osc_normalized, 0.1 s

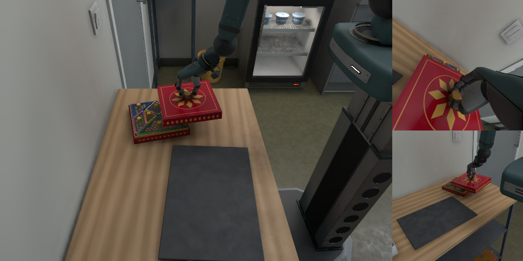R 562 -161 971, 1 -2 -100, 95 -31 2, 14, tips 15 33 124, 24 62 125, 6 62 124. Base. Camera 604 692 1564, -6 -74 -67, -100 7 2

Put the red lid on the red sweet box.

[0.144, -0.001, -0.006, -0.008, 0.003, 0.035, 1.00, 0.000, 0.000, 0.000, 0.000, 0.000, 0.000, 0.000, 0.000, 0.000, 0.000, 0.000, 0.000]
